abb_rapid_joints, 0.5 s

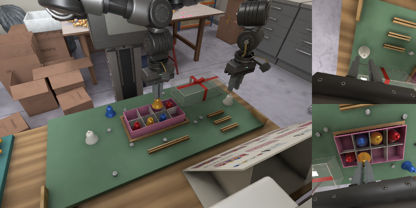R joints 107 0 -108 98 -70 15 2, 472 -3 122, 0 0 -100, 11 -99 0, 6. L joints 112 39 -125 103 -66 12 -27, 525 325 105, 0 0 -100, 3 -100 0, 24. Torso joints 688. Base. Camera 963 -211 540, -70 29 -66, 38 93 0
T_ROB_R: MoveAbsJ [107.1,-0.4,-108.1,97.9,-69.7,14.6,1.6], vmax, fine, tool0;
T_ROB_R: g_MoveTo 5.7;
T_ROB_L: MoveAbsJ [112.3,38.9,-125.4,102.8,-66.1,12.2,-27.1], vmax, fine, tool0;
T_ROB_L: g_MoveTo 23.7;
Set_torso [688.1];
Set_base [0.0,0.0,0.0];

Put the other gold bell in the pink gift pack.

T_ROB_R: MoveAbsJ [102.6,-1.1,-110.6,96.7,-68.0,10.2,1.0], vmax, fine, tool0;
T_ROB_R: g_MoveTo 0.0;
T_ROB_L: MoveAbsJ [108.7,38.7,-125.6,102.4,-64.1,9.2,-27.0], vmax, fine, tool0;
Set_base [-0.1,0.0,0.0];
